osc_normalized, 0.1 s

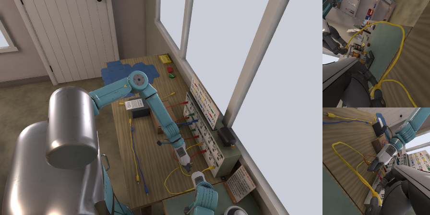R 539 -100 914, 41 -1 -91, 5 100 1, 2, tips 17 34 106, 19 58 108, 6 45 63. L 539 48 832, 39 -7 -92, -3 100 -9, 2, tips 17 -34 106, 18 -58 108, 7 -45 63. Base. Camera 234 -386 1800, 22 65 -73, 96 -29 3

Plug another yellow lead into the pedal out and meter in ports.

[0.000, 0.000, 0.000, 0.000, 0.000, 0.000, 1.00, 0.000, 0.000, 0.000, 0.000, 0.000, 0.000, 0.000, 0.000, 0.000, 0.000, 0.000, 0.000, 0.000, 0.000, 0.000, 1.00, 0.000, 0.000, 0.000, 0.000, 0.000, 0.000, 0.000, 0.000, 0.000, -0.003, 0.003, 0.000]
